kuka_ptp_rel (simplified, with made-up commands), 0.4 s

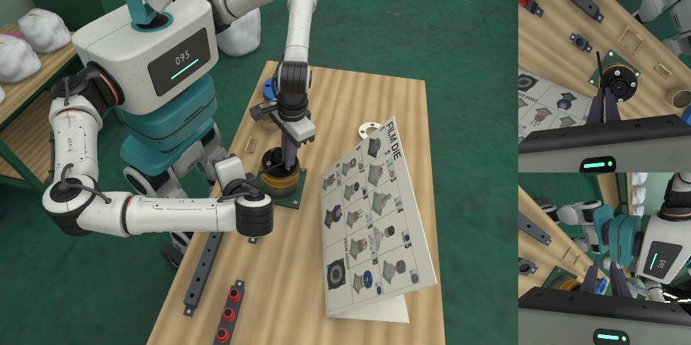R joints 94 38 -94 74 -30 111 -14, 369 -150 233, -75 43 -50, -44 25 86, 26. L joints 123 7 -121 85 -54 71 127, 463 16 161, 0 0 -100, -90 43 0, 5. Torso joints 386. Base. Camera 734 -472 824, -37 49 -79, 82 58 -3

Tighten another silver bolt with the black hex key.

R: PTP_REL {A1 0.00, A2 -0.06, A3 0.00, A4 -0.08, A5 0.00, A6 0.03, A7 0.00}
L: PTP_REL {A1 -1.56, A2 0.76, A3 1.79, A4 0.11, A5 -2.26, A6 1.00, A7 -10.83}
L: GRIP(0.0)
